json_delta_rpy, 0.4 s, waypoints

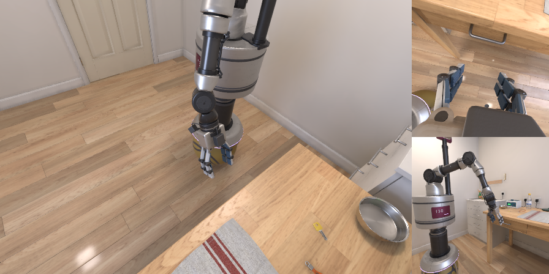R 416 407 95, 0 42 -91, 100 0 0, 80. Camera 746 669 710, -46 -48 -74, -77 63 7

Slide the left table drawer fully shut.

{"arm": {"position": {"x": -0.7, "y": -7.3, "z": 12.0}, "rotation": {"roll": -0.3, "pitch": 0.2, "yaw": 0.5}}}
